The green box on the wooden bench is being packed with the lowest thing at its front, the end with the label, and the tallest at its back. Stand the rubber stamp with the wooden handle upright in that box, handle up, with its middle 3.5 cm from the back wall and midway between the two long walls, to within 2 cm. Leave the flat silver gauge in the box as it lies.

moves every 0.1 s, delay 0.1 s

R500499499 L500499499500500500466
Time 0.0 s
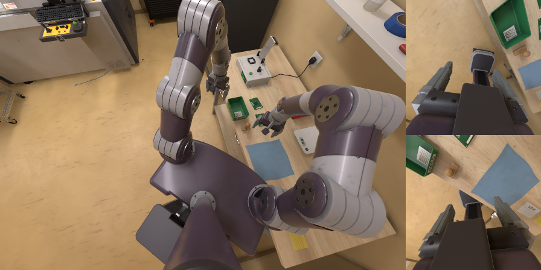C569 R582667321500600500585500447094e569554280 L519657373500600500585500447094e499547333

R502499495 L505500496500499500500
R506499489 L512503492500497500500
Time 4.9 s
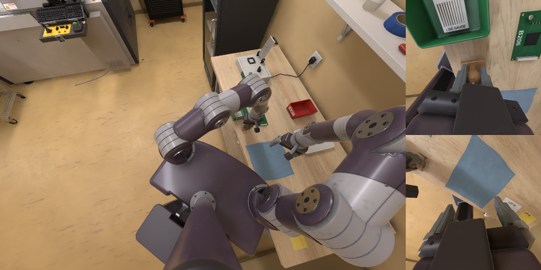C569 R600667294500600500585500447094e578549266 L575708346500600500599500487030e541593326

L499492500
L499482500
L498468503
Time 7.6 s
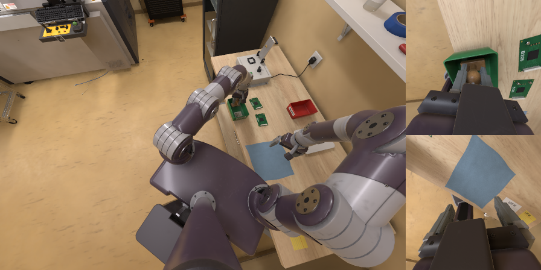C569 R600667294500600500585500447094e578549266 L560705391500600500599500486030e525605348

L499503499
hold
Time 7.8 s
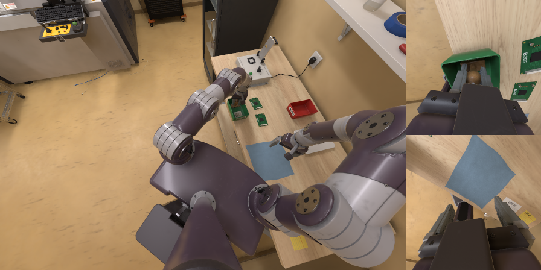C569 R600667294500600500585500447094e578549266 L560707391501600500599500486030e525607348

hold
hold
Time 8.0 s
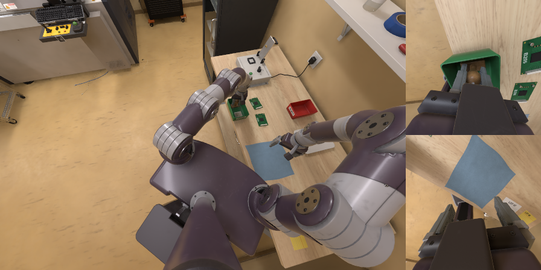C569 R600667294500600500585500447094e578549266 L560707391500600501599500486030e525607348

L499501499500500500518
hold
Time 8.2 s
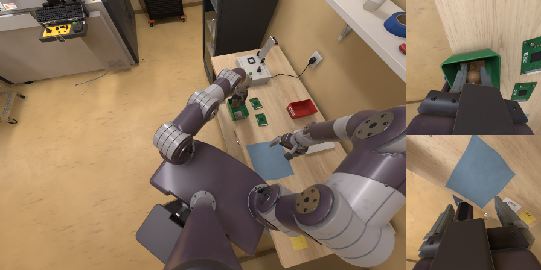C569 R600667294500600500585500447094e578549266 L560707391500600500599500486032e525607348

hold
hold
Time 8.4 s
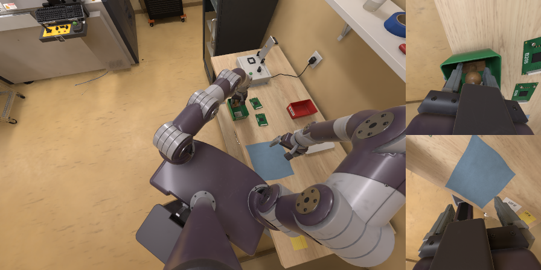C569 R600667294500600500585500447094e578549266 L560708391500600500599500486048e525608348

L499494499
L499487499
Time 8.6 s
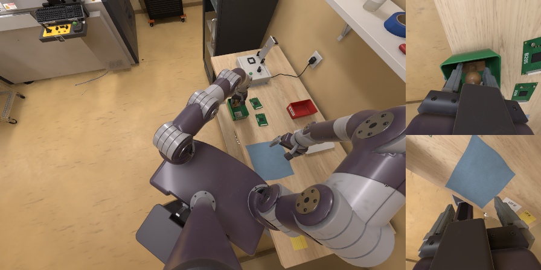C569 R600667294500600500585500447094e578549266 L560707391500600500599500486048e525608348

L499476499
L499462499
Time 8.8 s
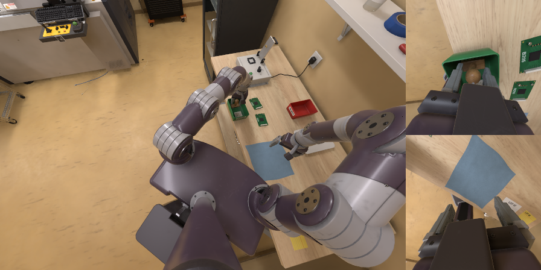C569 R600667294500600500585500447094e578549266 L560704391501600501599500486048e525605348

L499452499500500500540
L499447499499500500540
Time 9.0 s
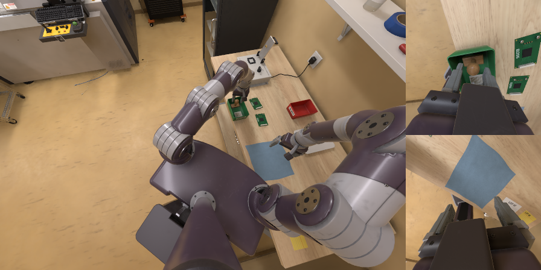C569 R600667294500600500585500447094e578549266 L560695391501600501599499486048e525599347

L499453499499500501536
L499465499
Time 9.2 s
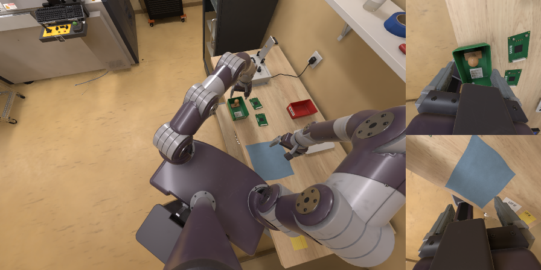C569 R600667294500600500585500447094e578549266 L560685391501600501599499486088e524589346

L499479499
L499491499
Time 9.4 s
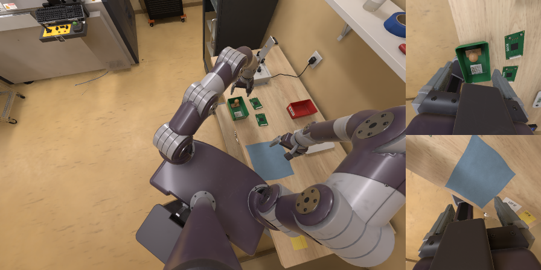C569 R600667294500600500585500447094e578549266 L560678391500600501599500486094e523584346

hold
L499499499
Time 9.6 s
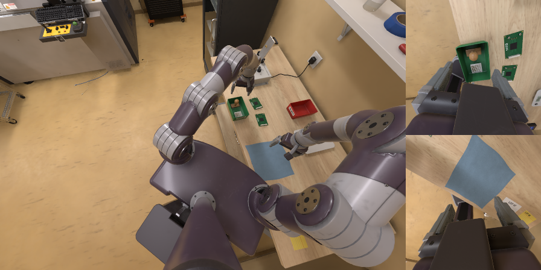C569 R600667294500600500585500447094e578549266 L560677391500600500599500486094e523583345

hold
hold
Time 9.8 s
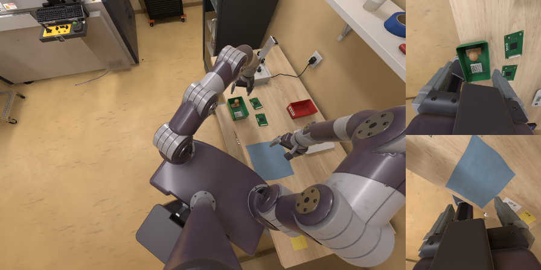C569 R600667294500600500585500447094e578549266 L560677391500600500599500486094e523583345

hold
hold
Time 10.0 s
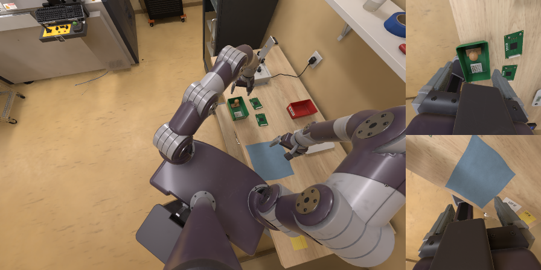C569 R600667294500600500585500447094e578549266 L560677391500600500599500486094e523583345

hold
hold
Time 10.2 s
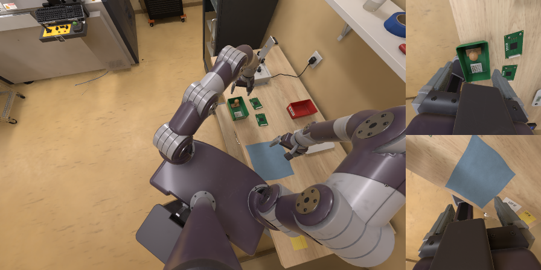C569 R600667294500600500585500447094e578549266 L560677391500600500599500486094e523583345

done
